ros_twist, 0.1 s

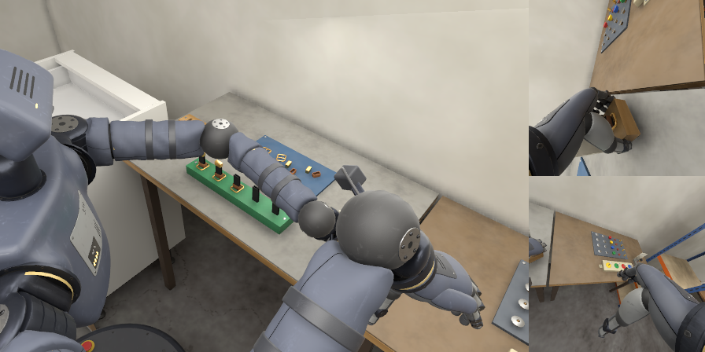R 580 -320 333, 0 0 -100, 100 0 0, 96, tips 15 -12 123, 21 106 124, 4 106 125, -13 107 122, -28 104 102. L 675 -15 35, 12 34 -93, -98 21 -5, 74, tips 15 -3 125, 21 -91 125, 4 -92 125, -12 -91 122, -27 -89 109. Base. Camera 313 -547 802, 19 73 -66, 97 -22 3

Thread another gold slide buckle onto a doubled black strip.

right_twist: {linear: {x: 0.000, y: 0.000, z: 0.000}, angular: {x: 0.00, y: 0.00, z: 0.00}}
right_gripper: {position: 0.096}
right_thumb: {thumb_x: 0.000, thumb_y: 0.000, thumb_z: 0.000}
right_index: {index_x: 0.000, index_y: 0.000, index_z: 0.000}
right_middle: {middle_x: 0.000, middle_y: 0.000, middle_z: 0.000}
right_ring: {ring_x: 0.000, ring_y: 0.000, ring_z: 0.000}
right_little: {little_x: 0.000, little_y: 0.000, little_z: 0.000}
left_twist: {linear: {x: -0.006, y: 0.133, z: 0.005}, angular: {x: -0.07, y: 0.04, z: -0.77}}
left_gripper: {position: 0.059}
left_thumb: {thumb_x: 0.000, thumb_y: 0.000, thumb_z: 0.000}
left_index: {index_x: 0.000, index_y: 0.000, index_z: 0.000}
left_middle: {middle_x: 0.000, middle_y: 0.000, middle_z: 0.000}
left_ring: {ring_x: 0.000, ring_y: 0.000, ring_z: 0.000}
left_little: {little_x: 0.000, little_y: 0.000, little_z: 0.000}
cmd_vel: {linear: {x: 0.000, y: 0.000}, angular: {z: 0.00}}
